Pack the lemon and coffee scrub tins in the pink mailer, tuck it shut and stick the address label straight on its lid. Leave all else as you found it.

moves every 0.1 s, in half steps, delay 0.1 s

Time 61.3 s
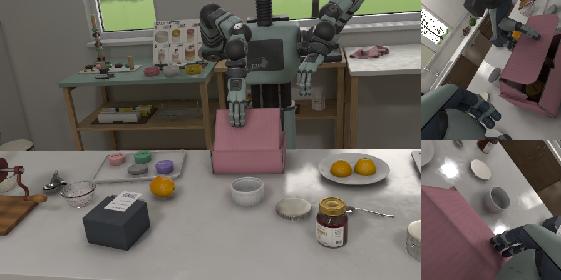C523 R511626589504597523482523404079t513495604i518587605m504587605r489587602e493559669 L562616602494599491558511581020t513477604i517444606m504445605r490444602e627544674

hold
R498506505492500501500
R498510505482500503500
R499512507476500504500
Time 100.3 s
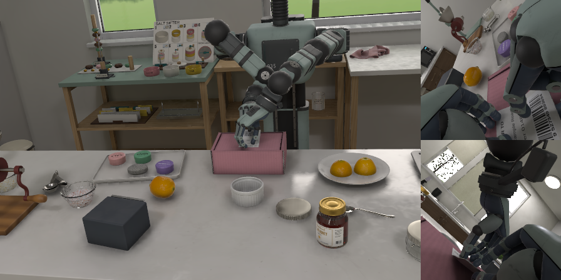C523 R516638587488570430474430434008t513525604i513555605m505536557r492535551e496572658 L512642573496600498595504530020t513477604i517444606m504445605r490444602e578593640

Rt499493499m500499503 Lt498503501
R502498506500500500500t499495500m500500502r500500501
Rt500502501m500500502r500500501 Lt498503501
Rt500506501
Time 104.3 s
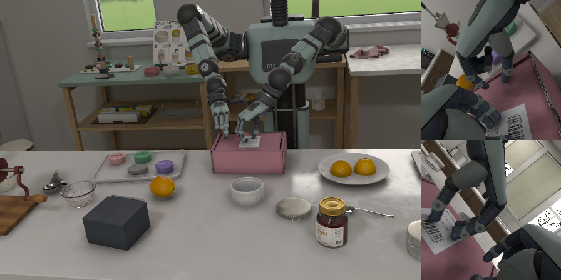C523 R497640587502588453503453412010t513524604i513557605m505537562r492534555e474558675 L514643584496600498595504529020t513478605i517444606m504445605r490444602e588575640

R503510501t500492501 L509502531t502502500
L509500531t501502500e522484500
Rt500491502 L508496529e522484501
L510468518t500500499
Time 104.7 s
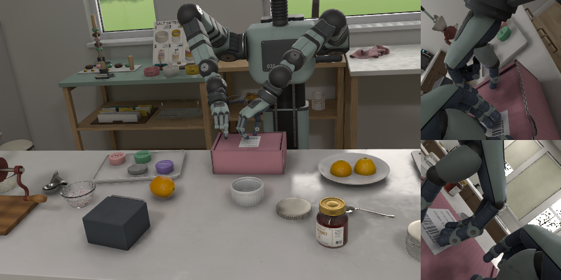C523 R497640586502588453503453412011t513523604i513557605m505537562r492534555e474558675 L516643591496600499595504530022t514479605i517444606m504445605r490444602e592570641

R503504501 L517438504t498498499
R502478504 L535432496497492503500
R495448509503498501500t500491501 L558442493497482508500
R480430524507494501500t500498500 L577450491496474510500
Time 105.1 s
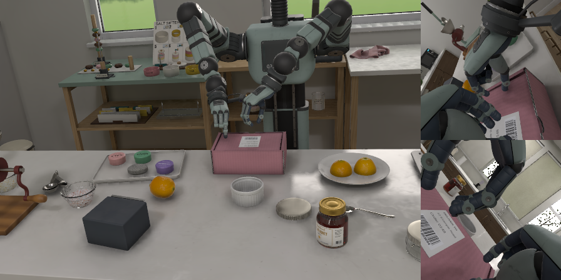C523 R496637586502588453503453412017t513517606i513557605m505537562r492534555e474556676 L521632591495600497594506534021t513478604i517444606m504445605r490444602e598563643

R461434545514488503500t500505499 L589456488493470509500
R446444556519486503500t500506499 L590460488493468509500
R437450557520484502500t500505499 L588462487496470510500
R437454555520484502500 L589464484496470510500
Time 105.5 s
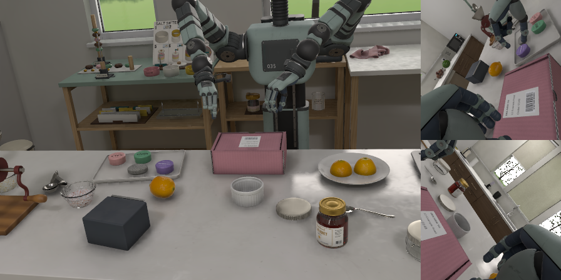C523 R487624596504593463512463408014t513520605i513557605m505537562r492534555e469548690 L539623588488599491583515553021t513478604i517444606m504445605r490444602e614553648

R441458551520486502500 L584466484495472509500
R465472535513490501500 L553480493496482506500
L520492500
hold
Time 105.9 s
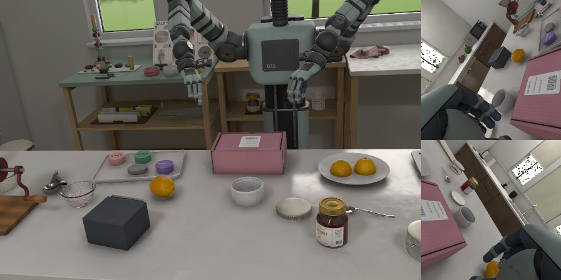C523 R477617605506597475521474406013t513522605i513557605m505537562r492534555e464544703 L553617585484598486573521565021t513478604i517444606m504445605r490444602e627550654

hold
hold
hold
R504496505
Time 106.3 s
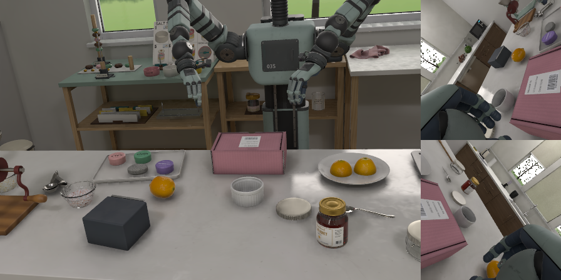C523 R477618604506597475521474406013t513522605i513557605m505537562r492534555e463544703 L552617585484598486573521565021t513478604i517444606m504445605r490444602e627550654

R504496505
L503500503
R502498504
hold
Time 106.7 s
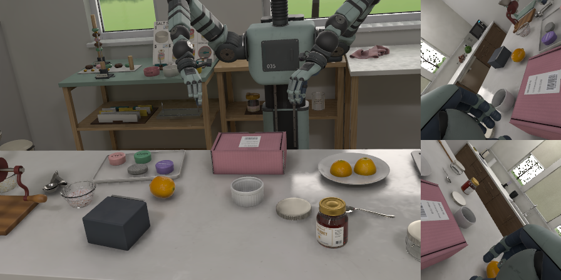C523 R477617605506597475521474406013t513522605i513557605m505537562r492534555e464544703 L553617585484598486573521565021t513478604i517444606m504445605r490444602e627550654

hold
hold
hold
hold
